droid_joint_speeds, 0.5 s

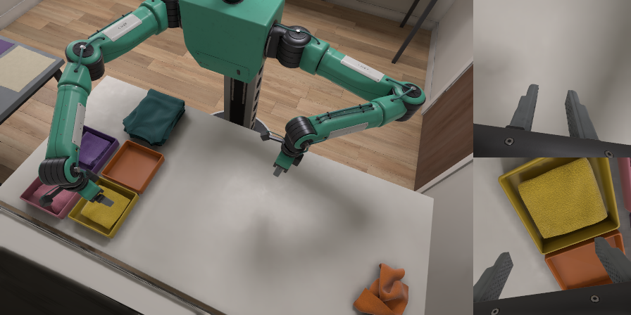R joints 95 12 -107 43 -70 89 -139, 772 -152 168, -14 2 -99, -21 -98 1, 100. L joints 88 80 -85 128 91 -85 -47, 445 363 193, 9 -10 -99, -99 8 -9, 34. Torso joints 610. Base. Camera 935 379 1049, -47 -17 -86, -40 91 4

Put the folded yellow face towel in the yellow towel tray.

[0.05, 0.16, -0.08, 0.40, -0.05, -0.22, 0.11, 0.09, 0.00, 0.00, 0.00, 0.00, 0.00, 0.00, 0.00, 0.69, 0.002, 0.000, 0.000, 0.000]
